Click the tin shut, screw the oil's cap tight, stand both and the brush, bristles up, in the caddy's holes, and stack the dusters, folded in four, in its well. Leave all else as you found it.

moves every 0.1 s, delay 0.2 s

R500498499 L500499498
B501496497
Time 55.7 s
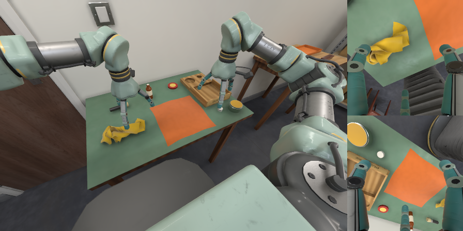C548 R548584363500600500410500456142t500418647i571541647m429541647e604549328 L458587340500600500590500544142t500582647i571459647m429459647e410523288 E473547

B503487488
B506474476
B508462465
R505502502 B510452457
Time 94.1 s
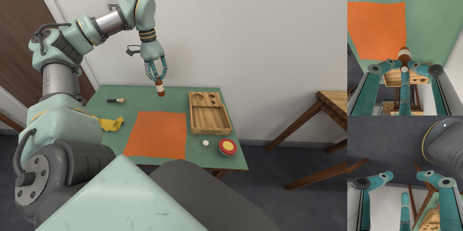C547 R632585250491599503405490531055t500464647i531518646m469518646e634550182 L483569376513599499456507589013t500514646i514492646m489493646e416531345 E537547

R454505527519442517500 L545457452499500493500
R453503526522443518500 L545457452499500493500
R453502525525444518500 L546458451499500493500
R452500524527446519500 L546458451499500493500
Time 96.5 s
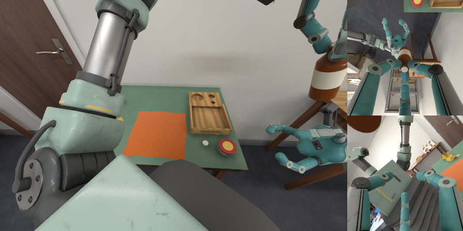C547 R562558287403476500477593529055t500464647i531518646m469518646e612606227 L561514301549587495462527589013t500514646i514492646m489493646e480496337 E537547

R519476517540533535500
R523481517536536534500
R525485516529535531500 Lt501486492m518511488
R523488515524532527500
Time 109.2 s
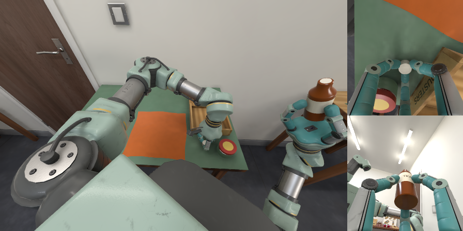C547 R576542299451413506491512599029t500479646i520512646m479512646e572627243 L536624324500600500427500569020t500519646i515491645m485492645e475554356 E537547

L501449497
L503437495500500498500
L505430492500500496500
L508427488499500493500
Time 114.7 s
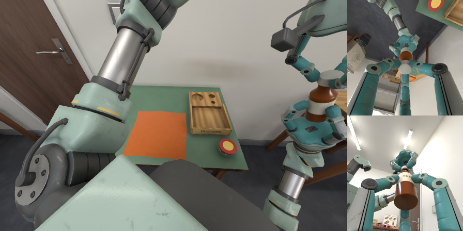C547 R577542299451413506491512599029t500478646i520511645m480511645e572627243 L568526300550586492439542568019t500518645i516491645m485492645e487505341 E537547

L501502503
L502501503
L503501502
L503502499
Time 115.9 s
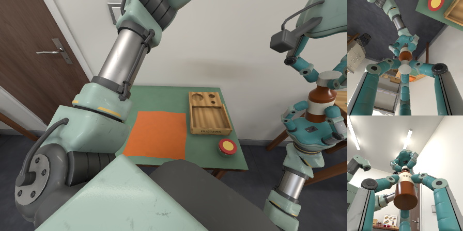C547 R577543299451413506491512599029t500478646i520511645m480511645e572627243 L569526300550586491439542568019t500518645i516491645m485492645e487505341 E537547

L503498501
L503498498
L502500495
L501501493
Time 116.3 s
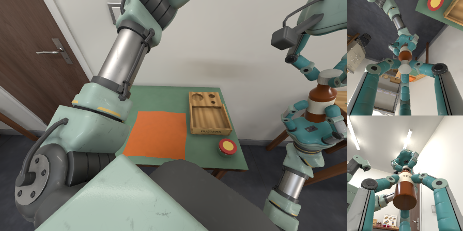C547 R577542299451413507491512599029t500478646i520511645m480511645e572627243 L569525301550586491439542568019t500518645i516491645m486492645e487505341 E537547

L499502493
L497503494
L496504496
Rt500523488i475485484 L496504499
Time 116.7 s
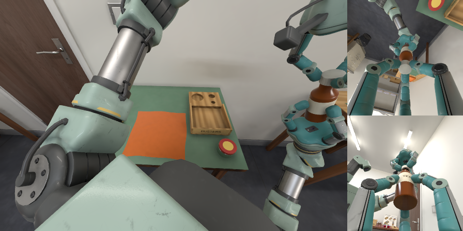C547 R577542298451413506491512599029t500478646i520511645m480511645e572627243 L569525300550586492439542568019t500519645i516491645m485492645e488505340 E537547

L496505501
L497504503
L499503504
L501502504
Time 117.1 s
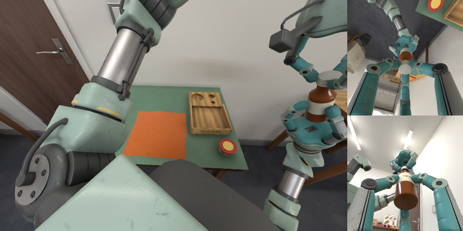C547 R577542299451413506491512599029t500478646i520511645m479511645e572627243 L568526300550586492439542568019t500518645i516491645m485492645e487505341 E537547

L503501504
L504501502
L504502499
L503503496
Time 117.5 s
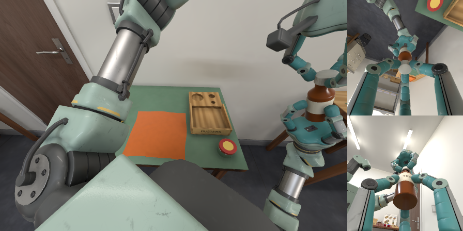C547 R577542299450413506491512599029t500478646i520511645m480511645e572627243 L568526301550586491440542568019t500518645i516491645m485492645e486506341 E537547

L503504495
L503505496
hold
L502505498
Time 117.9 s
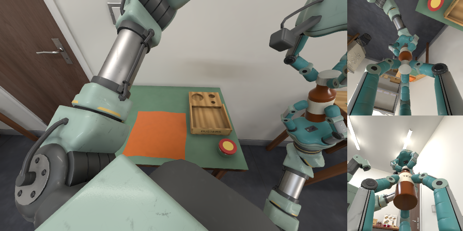C547 R577542299451413507491512599029t500479646i520511645m480511645e572627243 L568526301550586491439542568019t500518645i516491645m485492645e487505341 E537547

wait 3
L500501498
L498498498
L496495498
L495493498t501479489i475518481m523514484
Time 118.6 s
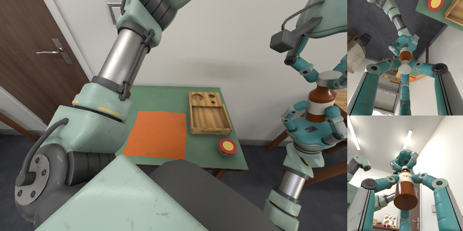C547 R577542299451413506491512599029t500479646i520511645m480511645e572627243 L569526300550586491439542568019t500518645i516491645m485492645e487505341 E537547

L496494498
Rt500521490i477486487m523486488 L497496498
Rt500516493i482489491m518489492
Rm518489491
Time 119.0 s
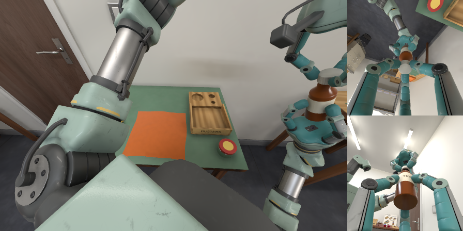C547 R576541299451413506491512599029t500479646i520511645m480511645e572627243 L567525300550586491439542568020t500519645i516491645m485492645e487504340 E537547

hold
Rt500517492
hold
L498499499
L497500499
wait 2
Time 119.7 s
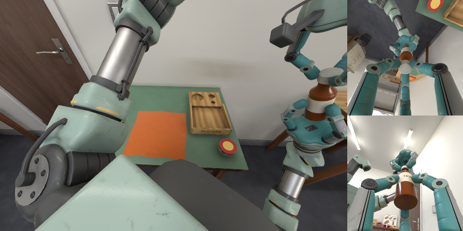C547 R576541299451413506491512599029t500478646i520511645m479512646e572627243 L567524300550586491439542568020t500519645i516491645m485492645e487504340 E537547

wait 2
L500498500
hold
L500499500
L501501499
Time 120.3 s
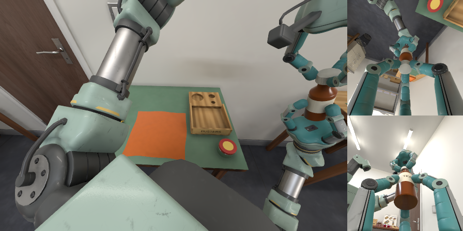C547 R576542299451413506491512599029t500478646i520511645m479512646e572627243 L567525300550586491439542568020t500519645i516491645m485492645e486504341 E537547

L502503498
L503504498
L503506498
L503506498
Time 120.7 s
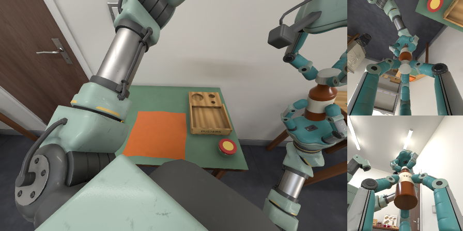C547 R576542299451413506491512599029t500478646i520511645m479512646e572627243 L567525300550586491439542568020t500519645i516491645m485492645e486505341 E537547

hold
L501502499
hold
Rt500518492i481487490m520488489
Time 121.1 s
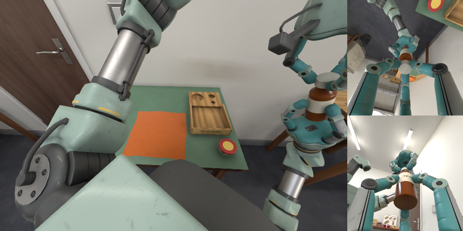C547 R576542299451413506491512599029t500478646i520511645m479512646e572627243 L568527300550586491439542568020t500519645i516491645m485492645e487506341 E537547

Rt500520490i479486487m523487487
Rt500522489i476484485m526485485 Lt501479489i474519481m523513486
R498497499498497500500t500523488i474484484m526484484 L500500498502503499500
R498497499488481502500 L500500498512519498500
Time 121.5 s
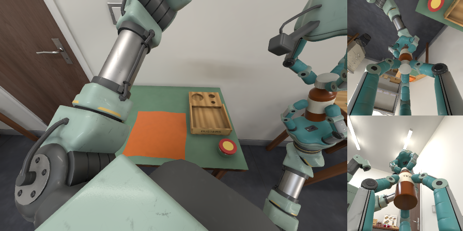C547 R577542299451413506491512599029t500478646i520511645m479512645e572627243 L568527300550586492439542568020t500519645i516491645m485492645e487506341 E537547

R498497499476462504500 L500500497523537496500
R498497498467447506500 L500501497533552495500
R498497498462439506500 L499501496537559494500
R498497498460436506500 L499502496539562494500
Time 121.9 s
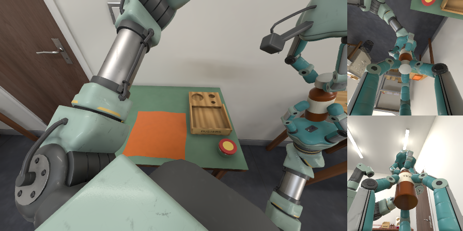C547 R576542299451413507470525592029t500479646i520511645m480511645e573627242 L568527300550586492457533584020t500519645i516491645m485492646e487505341 E537547

R499497499459435506500 L498502497540563494500
R499497499458435506500 L498502498540563494500
R499497499458436506500 L498502498540563493500
R499497499458436506500e546479477 L498502498540563493500t501478488
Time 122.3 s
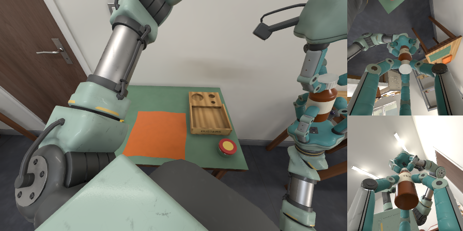C547 R576542299451414511421549537029t500479646i520511645m480512645e583626235 L568527299552585495519494598020t500519645i515492645m485493646e485503340 E537547

R499497499458436506500 L498502498540564493500
R499498500458436506500 L498502499541564494500t501477487i475518481m522512485
R499498500458436506500 L498502500541564494500t501477487
R499497500458436506500 L499502500540563493500t501477488
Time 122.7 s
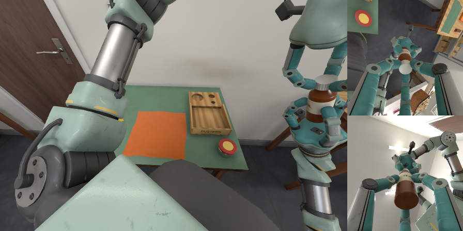C547 R576542298448416514420543458029t500479646i521511645m480512645e596621228 L568528299555584495572457555020t500519645i516492645m485493645e482502341 E537547

R499497500458436506500 L499501501540563493500t501478488i475518482m522512486
R499497500458435506500 L499501501540563493500t501477488
R499497500458435506500 L499501501540563494500t501477487
R499497500458435506500 L500501501540564494500
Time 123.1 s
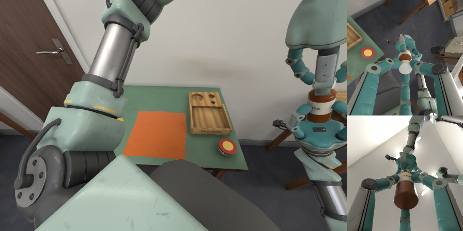C547 R576542298444418513468507405029t500479646i521511645m480512645e608612224 L567528300556582493580444479019t500519645i516492645m486493645e480502341 E537547

R499497500459436506500e526461505 L500500501540564494500t501477487i474518480
R499497500459436506500i473485484m524484486 L501500501540564493500t501478488
R499497500459436506500 L501500502540563493500
R499498500459435506500 L501500501540563493500
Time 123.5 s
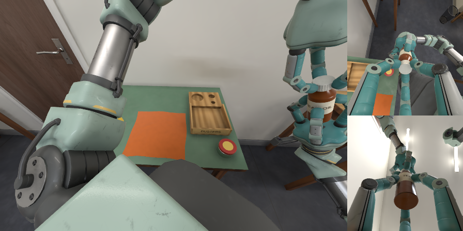C547 R576542299442419509536465414029t500479646i521510645m480512645e617601224 L567529300556582490539463416019t500519645i516491645m485492645e479503342 E537547

R498498500460437506500 L501499501539561494500
R498497500467447505500 L501499500532551495500
R499497499475460503500 L501499500525539496500
R499497499482470502500 L501499500518529497500t501478488i475519481m522512486
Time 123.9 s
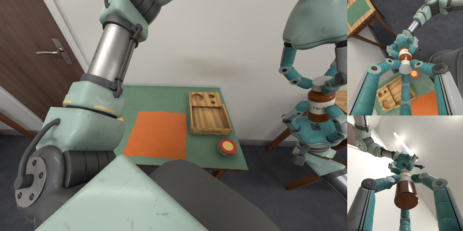C547 R576542299443418506579444476029t500479646i520511645m480512645e622591226 L568529301554583488475503403019t500519645i515492645m485493645e479502342 E537547

R499497499486476502500 L500499500515524497500
R498497499487479502500 L500499500513521498500
R498498499488480502500 L500499500512519498500
R498498499489482502500t500523488i472486483m523483486 L500499500511518498500
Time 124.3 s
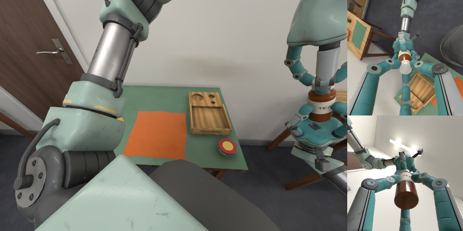C547 R577542299444417504582445515029t500479646i521510646m480512645e624586228 L568529301553584487446523419020t500519645i515491645m485494645e479502341 E537547

R498498499490483502500 L500499499510516498500t501478488i477520481m524509487
R498498499491485501500 L499499499509514499500
R498497499493487501500 L499499500508512499500t501478488i479522482m525507487
R498497499495491501500i470488482m521481486 L499499500506509499500
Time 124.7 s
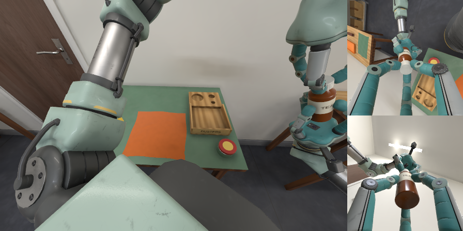C547 R576542299445416504579450537029t500479646i522510646m481513645e625584228 L568529301553584487432532434020t500519645i512490644m483496646e480502341 E537547

Lt501478488i481524482m527505486
Ri469489482m519479487
R498498499500498500500 Li483525483m528503486
Ri468490482m519478487
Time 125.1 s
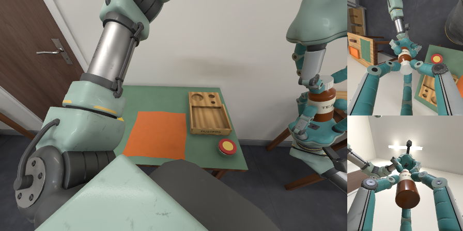C547 R576542299446416504575453546029t500479646i522509646m483514644e625583229 L568529301552584488427537442020t500519645i511489644m482497646e480501341 E537547

Li484526484m528502486
Ri468491482m518477487 Lt500483491i485519487m521505489
Lt500494498i495507497m508501498
Lt500501500i501500500m499500500
Lt500502500i502499500m499498500
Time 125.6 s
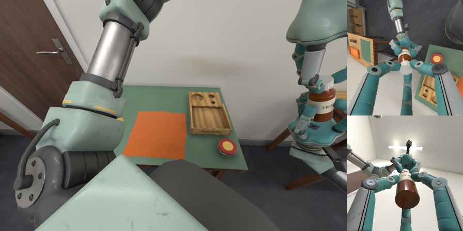C547 R576542299446416504575453546029t500479646i522509646m482514645e625583229 L568529301552584488427537442020t500520645i511489644m481497646e480501341 E537547

Lt500502499i503500500m498497500
Ri475487484m526482484 Lt500500499
Ri481484487m532487483 L499499499
Ri485483488m535490482 Li501501500
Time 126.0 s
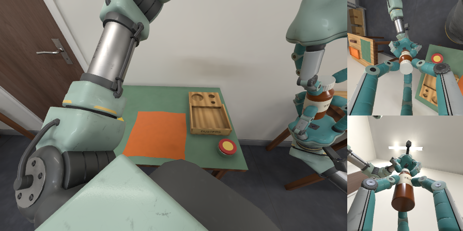C547 R576542299446416503575453547029t500479646i512515644m472505646e625583229 L568529301552584488427537443026t500523646i513487645m480496646e480501341 E537547

Ri485482488m535491483
Rt500521489i487483490m531493485
Rt500516492i491486493m527493488
Rt500516493i489486493m525492489
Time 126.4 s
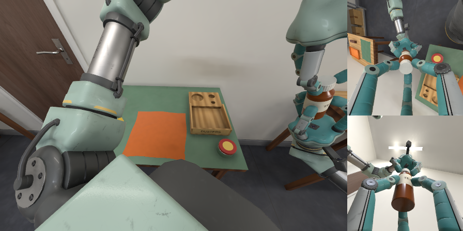C547 R576542299446416503575453547029t500479646i514514644m474508647e625583229 L568529301552584488427537443027t500523645i515487645m478495646e480501341 E537547

Ri485487492m522490490
Ri483488491m520489490 Li499500499
R499498499
hold
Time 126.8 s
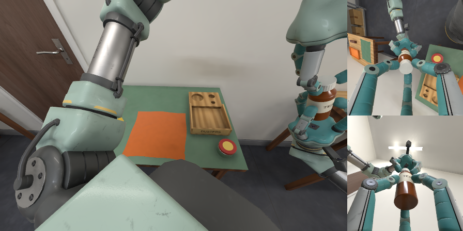C547 R576542299446416503575453547029t500479646i520511645m479512646e625583229 L568529301552584488427537443028t500524646i515487645m478495646e480501341 E537547

Li498500499
L498499499
Lt500499499
L498499500
L498499500i498500500
Lt500499500
hold
Li498501499
hold
Lt500503502i505502502m507496501
Lt500503501i506502502
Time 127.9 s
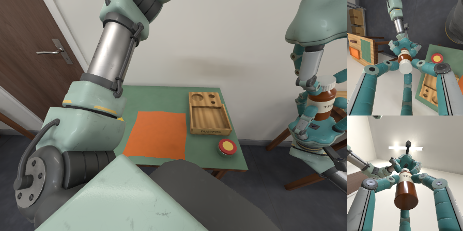C547 R576542299446416503575453547029t500479646i520511645m479512646e625582229 L568529301552584488427537443028t500523645i514486645m478495646e480501341 E537547

Lm507498500
Lt500501500m506501500
Lm505503499
Lm505503500
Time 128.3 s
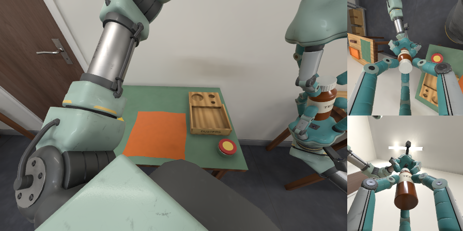C547 R576542299446416503575453547029t500479646i520511645m479512646e625582229 L568529301552584488427537443028t500526646i519488646m485492647e480501341 E537547

Lt500498499i498502499m503502498
Lt500492497i490506496m510506494
Lt500487495i484510492m516509489
Lt500487494i482510490m518510488
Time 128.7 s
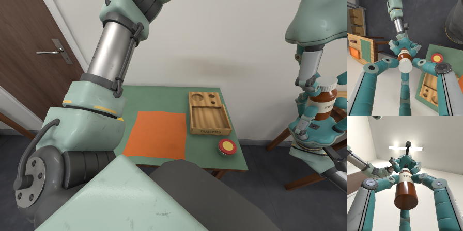C547 R576542299446416503575453547029t500479646i520511645m479512646e625582229 L568529301552584488427537443025t500525646i519489646m488494647e480501341 E537547

Lt500493497i489506494m512506493
Li489507495
hold
Lt500492497i489507494
Rt499518491i480488489m521488489 Lt500491497i487508493m513507492
Rt499520490i478487487m524487487 Lt500490496i485509492m515508491
Rt499522489i475485485m526485485 Lt500488495i484510491m516509489
Rt499523488i474485484m527485483
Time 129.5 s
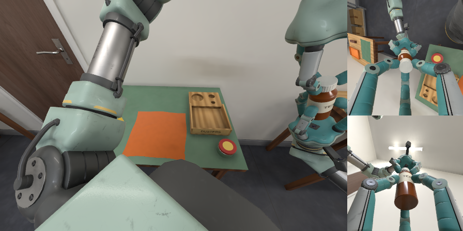C547 R576542299446416503575453547029t500479646i520511645m479512646e625582229 L568529301552584488427537443020t500522645i517490645m490495645e480501341 E537547

Rt499523488 Lm516509490
Rt500512495i486492493m515492493
Rt500499500i500499500m500500501
Rt500498500i501501500m499501500
Rt500497500i502501500m498501500
Rt500497500i503502500m497502499
Rt500492500i507504500m493504500
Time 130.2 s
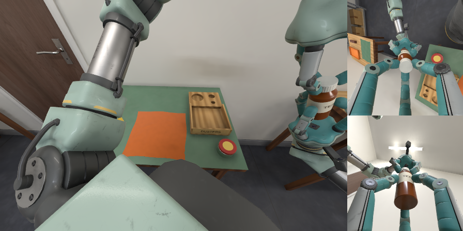C547 R576542299446416503575453547033t500477646i521512646m477512647e625582229 L568529301552584488427537443019t500522645i517490645m490495645e480501341 E537547

Rt500489500i507505501m493504500
Rt500492500i506504501
Rm498502500
hold
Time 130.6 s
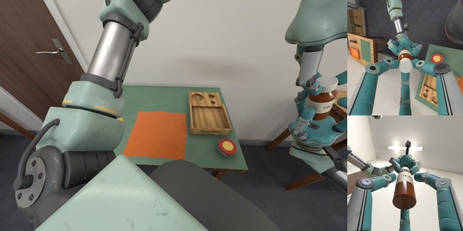C547 R576542299446416503575453547046t500469646i527515646m472515646e625582229 L568529301552584488427537443019t500522645i517490645m490495645e480501341 E537547

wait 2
Ri501500500 L495493499
L489484500
L482471501i484511491m515507491
L474460502
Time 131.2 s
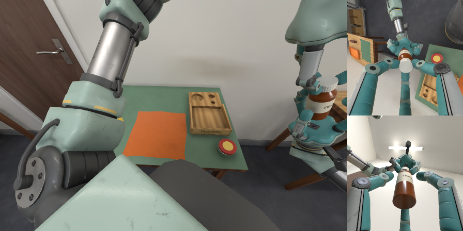C547 R576542299446416503575453547053t500465646i530517647m470517646e625582229 L568528301552584488427537443019t500522645i517490645m490495645e479501341 E537547

L472457502
L475461501
L481471501
L489483500
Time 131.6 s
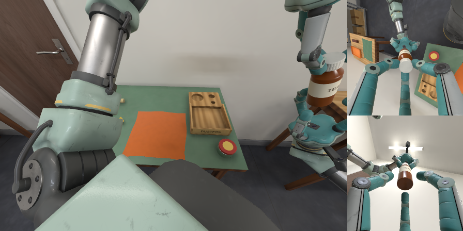C547 R576542299446416503575453547053t500465646i530517647m470517646e625582229 L561517302552584488427537443019t500522645i517490645m491495645e474497339 E537547

hold
hold
hold
hold
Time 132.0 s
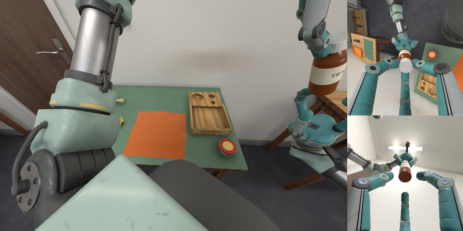C547 R576542299446416503575453547053t500465646i530517647m470517646e625582229 L558512302552584487427537443019t500522645i517490645m491495645e471494337 E537547

hold
B501499498
B502498496
B503496495
B504495493
B506494492
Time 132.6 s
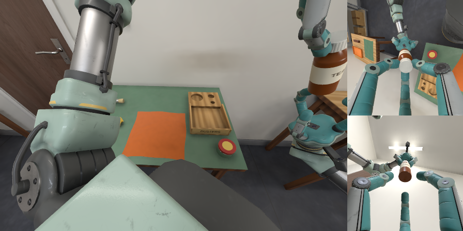C547 R576542299446416503575453547053t500465646i530517647m470517646e626582229 L557512302552584488427537443019t500522645i517490645m491495645e471494337 E537547

B506493490
B506493489
B507493489
B507492489
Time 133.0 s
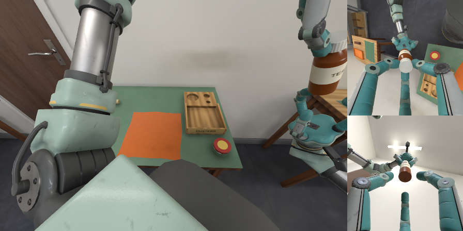C547 R576542299446416503575453547053t500465646i530517647m470517646e625582229 L558512302552584487427537443019t500522645i517490645m491495645e471494337 E537547

B507492488
B507492488
B507493489
B506493491
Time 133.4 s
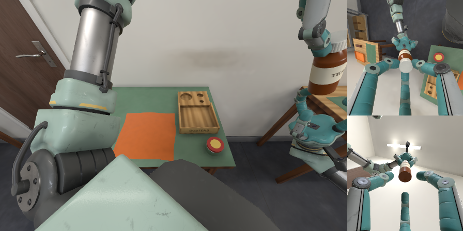C547 R576542299446416503575453547053t500465646i530517647m470517646e625582229 L557512302552584488427537443019t500522645i517490645m491495645e471494337 E537547

Lm514507492 B505494492
B504495493
B503497494
B502498496
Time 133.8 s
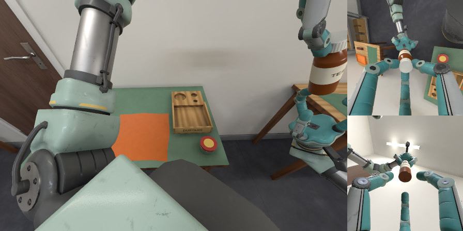C547 R576542299446416503575453547053t500465646i530517647m470517646e625582229 L557512302552584488427537443019t500522645i517490645m490495645e471494337 E537547

hold
B501499499
B502498497
B503496494
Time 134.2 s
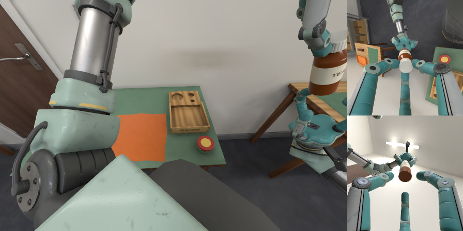C547 R576542299446416503575453547053t500465646i530517647m470517646e625582229 L557512302552584488427537443019t500522645i517490645m490495645e471494337 E537547

B505495492
B506493491
B507493490
B506493489
